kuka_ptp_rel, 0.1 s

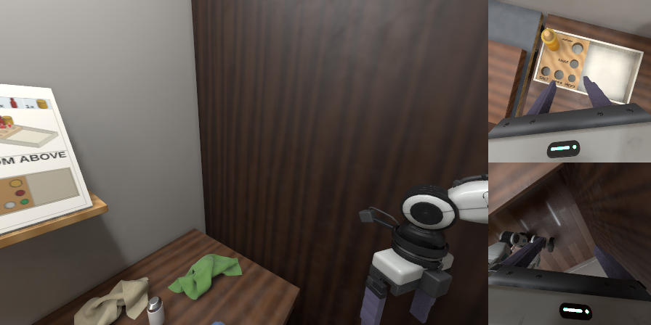R joints -7 128 -3 123 118 -62 26, 340 -379 958, 0 -1 -100, 3 -100 1, 128. L joints 109 138 -80 107 -107 97 25, 102 708 976, 17 30 -94, 88 -47 1, 70. Torso joints 337. Base. Head -14 14. Camera 161 -23 1356, 94 -24 -25, -25 -97 0

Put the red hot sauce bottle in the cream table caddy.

R: PTP_REL {A1 -0.43, A2 0.08, A3 0.43, A4 -0.08, A5 0.02, A6 0.02, A7 -0.07}
L: PTP_REL {A1 0.37, A2 -1.26, A3 -0.69, A4 0.10, A5 -0.13, A6 -0.01, A7 0.54}
SET_base({forward 0.0, left 0.0, turn_left 0.96})
